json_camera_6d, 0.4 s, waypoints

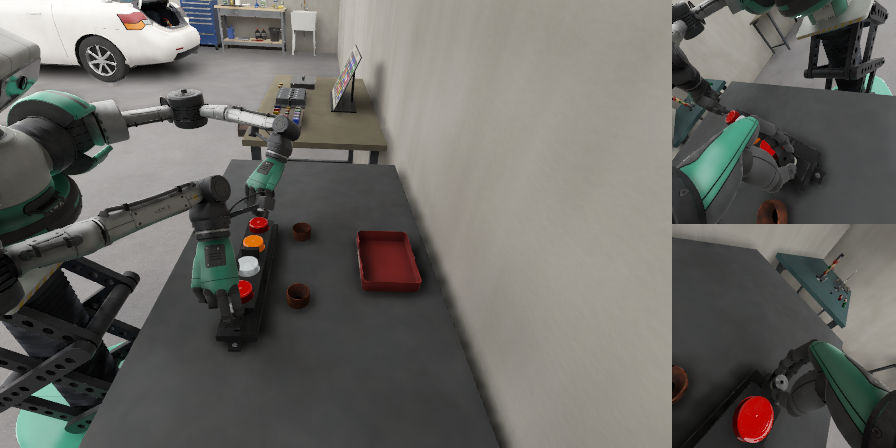R -196 157 641, -4 81 58, 27 57 -78, 16, tips 15 31 123, 24 62 125, 6 62 125, -10 43 56, -22 42 51. L -204 -45 921, -5 81 59, 52 -48 71, 15, tips 16 -32 124, 24 -61 124, 6 -63 125, -10 -42 56, -22 -42 51. Base. Camera 596, 5 -81 -58
{"right": {"position": [-0.196, 0.157, 0.641], "rotation": [0.963, -0.124, 0.238, 0.265, 0.569, -0.778], "gripper": 0.016, "thumb": [0.015, 0.031, 0.123], "index": [0.024, 0.062, 0.125], "middle": [0.006, 0.062, 0.125], "ring": [-0.010, 0.043, 0.056], "little": [-0.022, 0.042, 0.051]}, "left": {"position": [-0.204, -0.045, 0.921], "rotation": [-0.855, -0.339, 0.392, 0.515, -0.481, 0.709], "gripper": 0.015, "thumb": [0.016, -0.032, 0.124], "index": [0.024, -0.061, 0.124], "middle": [0.006, -0.063, 0.125], "ring": [-0.010, -0.042, 0.056], "little": [-0.022, -0.042, 0.051]}, "base": [0.000, 0.000, 0.000]}

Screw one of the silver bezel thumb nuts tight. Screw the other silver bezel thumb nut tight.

{"right": {"position": [-0.194, 0.157, 0.640], "rotation": [0.960, -0.129, 0.249, 0.278, 0.569, -0.774], "gripper": 0.001, "thumb": [0.018, 0.045, 0.120], "index": [0.022, 0.055, 0.122], "middle": [0.006, 0.057, 0.122], "ring": [-0.010, 0.043, 0.056], "little": [-0.021, 0.041, 0.051]}, "left": {"position": [-0.203, -0.044, 0.919], "rotation": [-0.862, -0.332, 0.383, 0.504, -0.484, 0.715], "gripper": 0.000, "thumb": [0.014, -0.052, 0.117], "index": [0.022, -0.052, 0.121], "middle": [0.006, -0.052, 0.120], "ring": [-0.011, -0.042, 0.056], "little": [-0.021, -0.041, 0.051]}, "base": [0.000, 0.000, 0.000]}
